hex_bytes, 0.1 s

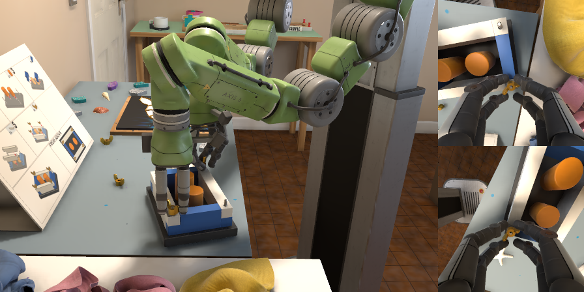R -22 420 875, 0 100 0, -81 0 -58, 7, tips 18 -11 147, 18 12 147, -18 11 146, -18 -12 147. L -69 420 693, 0 100 0, 12 0 -99, 7, tips 19 12 147, 18 -11 147, -18 -11 147, -18 12 147. Base. Camera 500, 1 40 91, 100 -3 0

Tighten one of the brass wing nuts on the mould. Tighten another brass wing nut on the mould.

7F98027E0800800730C9D8007CF8008008427F98008378008007B88007FF7FF7E1802801744CE58018457FF8007CA8008007B97FF800835800800800800
